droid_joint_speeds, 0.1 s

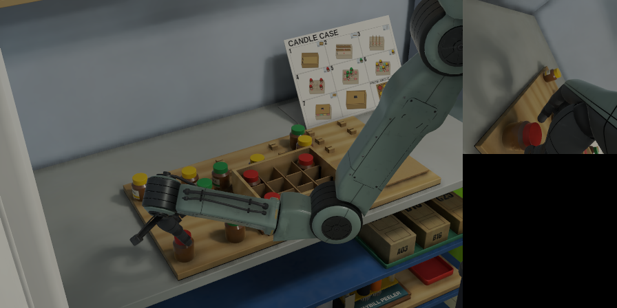R joints -43 19 84 -44 -95 39, 558 248 920, -8 -41 -91, 98 -20 0, 28, tips 19 23 149, 20 89 150, 8 52 89, -13 48 80. Torso joints 754. Base. Camera -394 895 1860, 64 -55 -54, -68 -74 -5

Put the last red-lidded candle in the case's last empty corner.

[0.01, 0.01, -0.11, 0.01, 0.08, 0.06, 0.82, 0.001, 0.014, 0.000, 0.000, 0.000, 0.000, 0.000, 0.000, 0.000, 0.000, 0.000, 0.000, 0.000, 0.000, 0.000, 0.00]
